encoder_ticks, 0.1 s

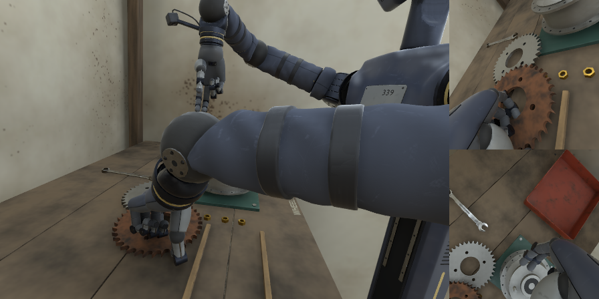R joints 112 28 -94 87 111 -95 156, 540 -66 231, 8 64 -77, -9 -76 -64, 61, tips 15 9 124, 23 84 125, 6 85 125, -10 40 66, -21 39 59. L joints 78 49 -89 88 100 -48 -30, 580 185 -4, 0 0 -100, -48 88 0, 26, tips 16 -18 107, 17 -74 107, 6 -44 71, -10 -40 63, -21 -39 57. Torso joints 637. Base. Camera 544 514 246, -13 -96 -23, -99 11 8
3327,2370,977,3040,3306,970,3826,61,15,9,124,23,84,125,6,85,125,-10,40,66,-21,39,59,2932,2610,1037,3054,3181,1501,1708,26,16,-18,107,17,-74,107,6,-44,71,-10,-40,63,-21,-39,57,637,0,0,2048

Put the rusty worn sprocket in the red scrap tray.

3327,2370,977,3040,3306,970,3826,61,15,9,124,24,84,126,6,85,125,-10,40,66,-21,39,60,2943,2606,1033,3051,3177,1482,1717,11,17,-31,104,18,-62,103,6,-44,69,-10,-40,61,-20,-39,56,637,0,0,2048
